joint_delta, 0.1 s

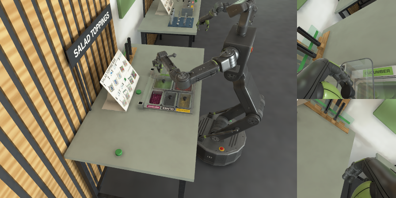R joints 53 96 -34 133 86 -70 34, 368 -335 1102, 1 1 -100, 99 15 1, 46, tips 15 16 124, 23 77 126, 6 77 125, -10 40 66, -21 39 60. L joints 70 50 -72 95 80 -56 -4, 541 179 956, 0 0 -100, -69 72 0, 20, tips 15 -28 124, 24 -61 126, 6 -64 126, -10 -43 56, -22 -42 51. Torso joints 448. Base. Camera -99 1500 2019, 37 -63 -68, -89 -46 -5

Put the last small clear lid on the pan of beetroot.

R500499500500499499500499t500500500m500500500r500500500l500500500 L467575518517542517434485t501482495i498509497m500509497r500499500l501501500
